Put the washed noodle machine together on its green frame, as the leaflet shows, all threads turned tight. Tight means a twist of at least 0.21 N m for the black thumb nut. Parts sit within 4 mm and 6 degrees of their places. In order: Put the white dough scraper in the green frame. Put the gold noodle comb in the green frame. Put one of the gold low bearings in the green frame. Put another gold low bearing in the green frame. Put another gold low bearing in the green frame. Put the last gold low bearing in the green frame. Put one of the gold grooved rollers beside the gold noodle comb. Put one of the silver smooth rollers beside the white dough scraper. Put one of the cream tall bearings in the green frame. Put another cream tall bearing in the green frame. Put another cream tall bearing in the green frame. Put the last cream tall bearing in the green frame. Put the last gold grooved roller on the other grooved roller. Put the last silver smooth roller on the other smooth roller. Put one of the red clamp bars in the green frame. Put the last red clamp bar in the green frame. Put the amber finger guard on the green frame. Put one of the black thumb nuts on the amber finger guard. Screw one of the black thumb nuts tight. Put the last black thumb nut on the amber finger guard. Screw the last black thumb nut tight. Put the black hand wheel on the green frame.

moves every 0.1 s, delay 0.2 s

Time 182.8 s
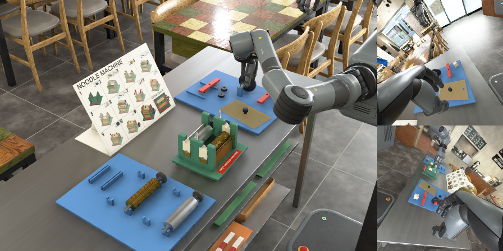C536 R638708745500600500417500444031t517523623i526570625m506570625r485570621e731674719 L562731633500600499467499406033t517478624i526428625m506428624r485428621e577688525

L531524536501503500500e480523529
Re500501500 L532524536e481525533
L531524536501502501500
L531524536500502501500
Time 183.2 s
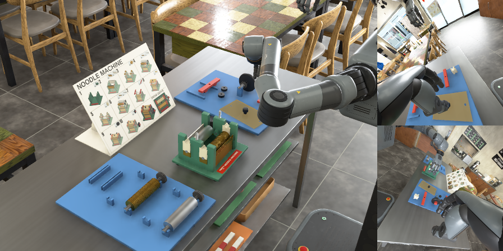C536 R638708746500600500417500444031t517523623i526570625m506570625r485570621e731674719 L576742649501600499463500407033t517478624i526428625m506428624r485428621e567698537

L531525537500502500500
L531525537501502500500
L531524536501502501500
L531525536501502501500
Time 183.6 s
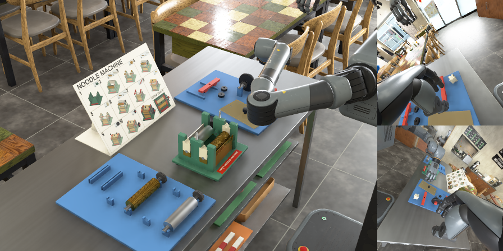C536 R638708746500600500417500444031t517523623i526570625m506570625r485570621e731674719 L590752665501600499461499408033t517478624i526428625m506428624r485428621e561710554

L530526535
L527525533501501500500
L520523524500501500500
L511520514500501501500
